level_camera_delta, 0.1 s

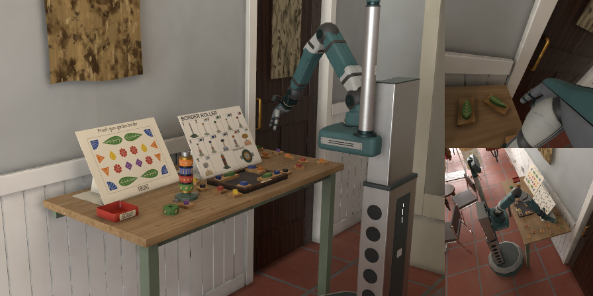R 257 520 2745, -34 94 -3, -9 0 100, 67, tips 15 -9 124, 15 102 125, 6 43 74. Base. Camera 674, 0 23 97, 100 0 0

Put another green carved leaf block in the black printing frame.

R496505506t500500501i500500501m500500500 B500500500
